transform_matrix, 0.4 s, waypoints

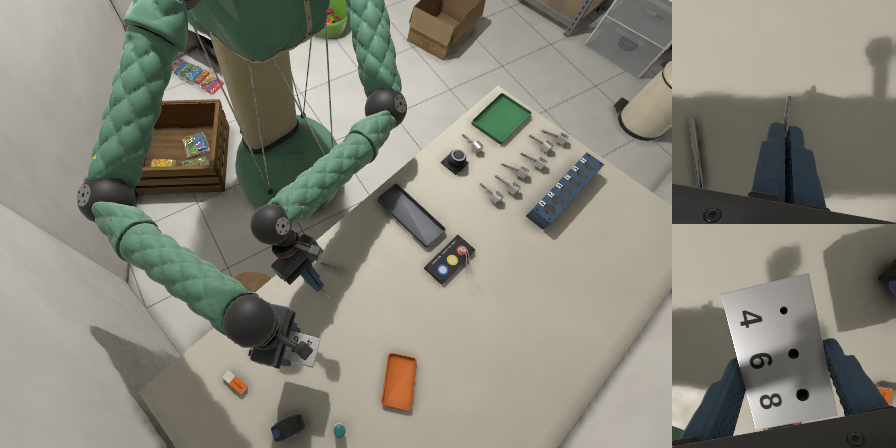R 862 -525 131, 20 15 -97, 61 -79 0, 60. L 776 -388 75, 61 10 -79, 16 -99 0, 2. Camera 1011 -533 1021, -32 27 -91, 62 78 1
right matrix: 0.769 0.607 0.202 0.862 0.587 -0.795 0.152 -0.525 0.253 0.002 -0.968 0.131; gripper: 0.060
left matrix: 0.778 0.162 0.607 0.776 0.124 -0.987 0.103 -0.388 0.616 -0.005 -0.788 0.075; gripper: 0.002

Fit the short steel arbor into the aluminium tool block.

right matrix: 0.768 0.607 0.204 0.841 0.587 -0.795 0.153 -0.461 0.255 0.002 -0.967 0.133; gripper: 0.050
left matrix: 0.828 0.415 0.378 0.788 0.457 -0.889 -0.026 -0.314 0.326 0.194 -0.925 0.127; gripper: 0.000
